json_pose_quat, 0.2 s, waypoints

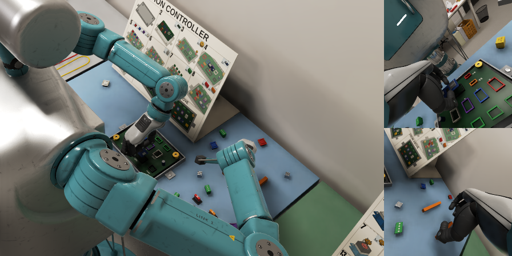R 451 -215 876, 3 0 -100, 91 42 3, 23, tips 17 21 106, 17 73 107, 6 44 74. L 294 23 844, -3 0 -100, 100 0 -3, 10, tips 17 -28 107, 18 -62 108, 6 -44 68. Base. Camera -112 -652 1917, 42 47 -78, 76 -65 1
{"right": {"position": [0.451, -0.215, 0.876], "rotation": [0.013, 0.541, 0.841, 0.007], "gripper": 0.023, "thumb": [0.017, 0.021, 0.106], "index": [0.017, 0.073, 0.107], "middle": [0.006, 0.044, 0.074]}, "left": {"position": [0.294, 0.023, 0.844], "rotation": [0.011, -0.707, -0.707, 0.008], "gripper": 0.010, "thumb": [0.017, -0.028, 0.107], "index": [0.018, -0.062, 0.108], "middle": [0.006, -0.044, 0.068]}, "base": [0.000, 0.000, 0.000]}

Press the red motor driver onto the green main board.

{"right": {"position": [0.497, -0.199, 0.864], "rotation": [0.028, 0.441, 0.897, 0.002], "thumb": [0.016, 0.021, 0.106]}, "left": {"position": [0.295, 0.024, 0.837], "rotation": [0.009, -0.706, -0.708, 0.009], "gripper": 0.000, "thumb": [0.016, -0.030, 0.105], "index": [0.019, -0.057, 0.106], "middle": [0.006, -0.044, 0.069]}}
